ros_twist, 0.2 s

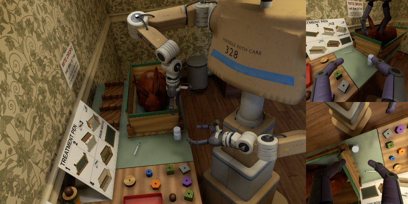R 263 -241 226, 0 1 -100, 85 52 1, 56, tips 0 -36 146, 0 36 146. L 301 -78 194, 25 -93 -28, -97 -26 0, 70, tips 0 45 146, 0 -42 147. Base. Camera 850 468 984, -44 -66 -61, -78 62 -12

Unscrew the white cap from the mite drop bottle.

right_twist: {linear: {x: -0.018, y: -0.025, z: -0.004}, angular: {x: -0.03, y: 0.01, z: -0.39}}
right_gripper: {position: 0.056}
right_thumb: {thumb_x: 0.000, thumb_y: 0.000, thumb_z: 0.000}
right_index: {index_x: 0.000, index_y: 0.000, index_z: 0.000}
left_twist: {linear: {x: -0.081, y: -0.106, z: -0.108}, angular: {x: -0.09, y: -0.03, z: -0.38}}
left_gripper: {position: 0.061}
left_thumb: {thumb_x: 0.000, thumb_y: -0.001, thumb_z: -0.005}
left_index: {index_x: 0.000, index_y: 0.000, index_z: 0.000}
cmd_vel: {linear: {x: 0.000, y: 0.000}, angular: {z: 0.00}}
